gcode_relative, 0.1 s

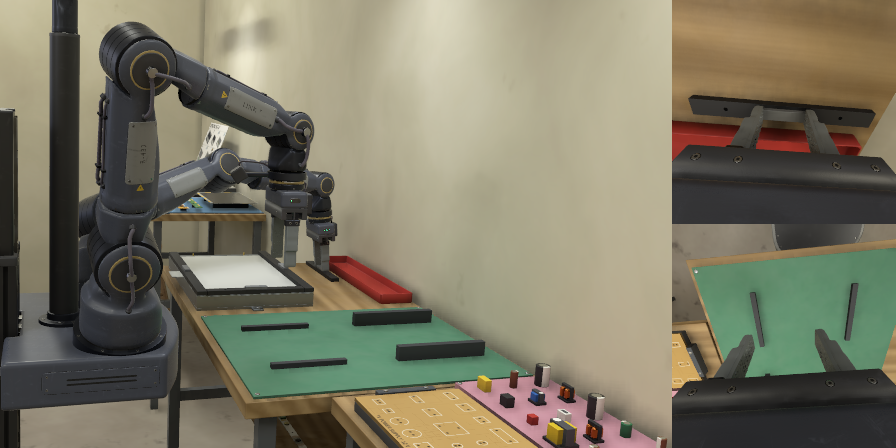R 338 -200 186, 0 0 -100, 1 100 0, 72. L 657 469 18, 10 0 -99, 1 100 0, 49. Base. Camera -70 -1522 465, 35 92 -15, 94 -35 6

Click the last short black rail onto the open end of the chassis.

T2 G91 G1 X0.1 Y-0.3 Z3.9 A0.0 B0.0 C0.0 S39.0
